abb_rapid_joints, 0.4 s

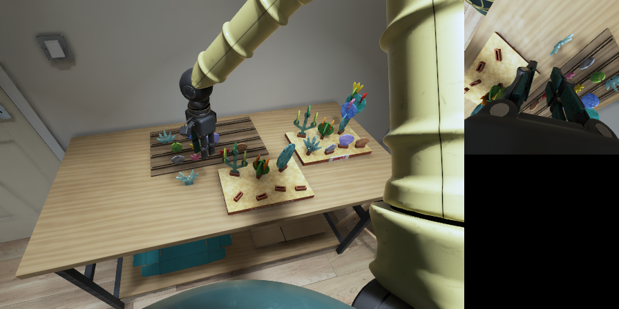R joints 138 18 27 114 -49 -43 -63, 669 -119 180, 0 0 -100, 92 39 0, 29. Torso joints 651. Base. Camera 127 -28 701, 66 -23 -71, -33 -94 0
MoveAbsJ [137.9,18.0,27.3,113.9,-48.8,-42.7,-62.7], vmax, fine, tool0;
g_MoveTo 28.8;
Set_torso [650.6];
Set_base [0.0,0.0,0.0];

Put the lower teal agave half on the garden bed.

MoveAbsJ [135.7,10.6,26.3,111.9,-44.6,-37.5,-45.5], vmax, fine, tool0;
g_MoveTo 31.1;
Set_base [0.1,0.0,0.0];
